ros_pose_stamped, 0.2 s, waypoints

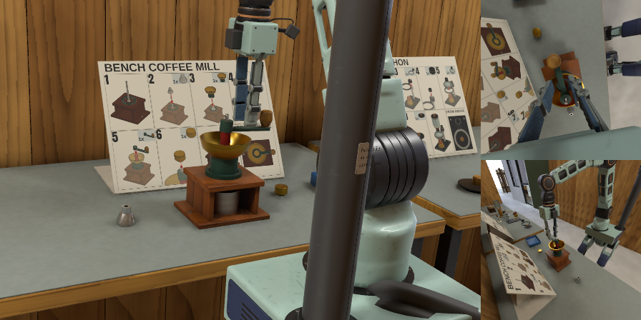R 511 -82 211, 0 2 -100, -100 0 0, 34. Base. Camera -557 526 506, 83 -47 -31, -47 -88 7
pose: {position: {x: 0.5110, y: -0.0822, z: 0.2110}, orientation: {x: -0.705, y: 0.709, z: 0.008, w: 0.006}}
gripper: {position: 0.0340}
base: {forward: 0.0000, left: 0.0000, turn_left: 0.000}

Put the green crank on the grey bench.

pose: {position: {x: 0.5102, y: -0.0833, z: 0.1970}, orientation: {x: -0.705, y: 0.709, z: 0.015, w: 0.011}}
gripper: {position: 0.0070}
base: {forward: 0.0001, left: 0.0002, turn_left: 0.000}
